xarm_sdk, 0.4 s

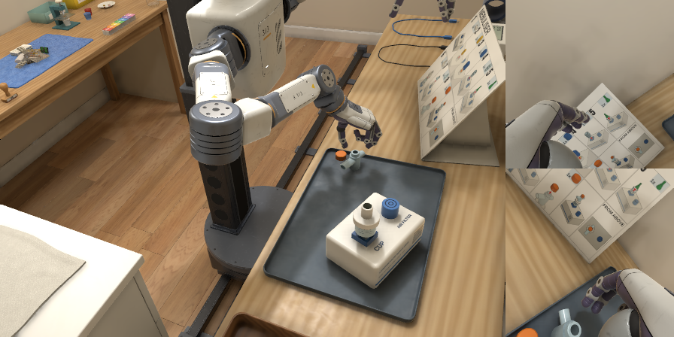R 419 -157 88, 0 0 -100, 91 42 0, 43, tips 15 18 124, 24 75 125, 6 76 125, -10 41 66, -21 39 60. L 513 -3 371, 0 0 -100, -100 0 0, 96, tips 15 12 123, 21 -106 124, 4 -106 125, -13 -107 122, -28 -104 102. Camera 616 -1060 796, -38 66 -65, 90 41 -10
right.set_servo_cartesian([419.2, -157.4, 87.6, 179.9, 0.0, 115.1])
right.set_gripper_position(380)
right.move_thumb(15.0, 17.6, 124.3)
right.move_index(23.8, 75.3, 125.4)
right.move_middle(5.8, 75.8, 125.4)
right.move_ring(-9.7, 40.6, 66.4)
right.move_little(-20.6, 39.2, 59.7)
left.set_servo_cartesian([512.6, -2.5, 370.7, 180.0, -0.1, -89.9])
left.set_gripper_position(850)
left.move_thumb(15.1, 12.0, 123.1)
left.move_index(21.1, -105.7, 124.2)
left.move_middle(4.0, -106.2, 125.3)
left.move_ring(-12.5, -106.9, 121.5)
left.move_little(-28.1, -104.4, 102.2)

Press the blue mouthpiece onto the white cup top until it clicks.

right.set_servo_cartesian([418.0, -157.7, 58.6, 180.4, 0.0, 114.1])
right.set_gripper_position(243)
right.move_thumb(15.0, 25.2, 124.3)
right.move_index(23.8, 66.4, 125.4)
right.move_middle(6.8, 67.0, 125.3)
right.move_ring(-9.7, 40.7, 66.6)
right.move_little(-20.3, 39.1, 59.6)
left.set_servo_cartesian([512.6, -2.7, 370.7, 180.0, -0.1, -89.9])
